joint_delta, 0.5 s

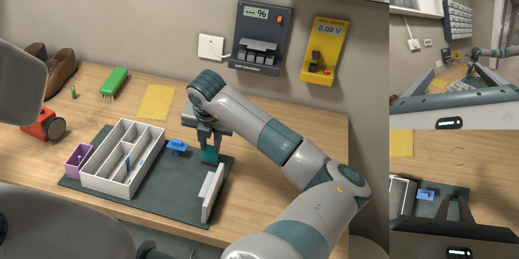R joints 67 28 -67 101 -128 98 66, 688 -130 77, 34 -3 -94, -6 -100 1, 27. L joints 13 40 32 135 -82 71 -11, 498 302 363, 64 -76 -7, -76 -64 3, 128. Torso joints 774. Base. Camera -114 -241 806, 75 15 -64, 23 -97 5

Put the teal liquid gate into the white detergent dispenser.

R529485513516526542519474 B500500500
